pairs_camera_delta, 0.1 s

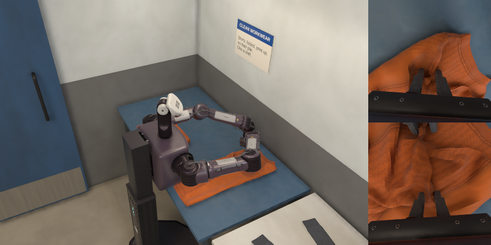R 409 285 2012, 3 70 71, 99 9 -14, 20. L 431 211 2119, 12 89 43, 96 0 -27, 24. Base. Camera 2237, -1 -81 -58

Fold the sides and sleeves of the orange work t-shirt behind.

R: position x=+0 y=+1 z=+0 grip=+3 | L: position x=+0 y=+0 z=+0 rotation rx=-0.1 ry=+0.0 rz=-0.1 grip=-1 | base forward=+0 left=+0 turn_left=+0.0
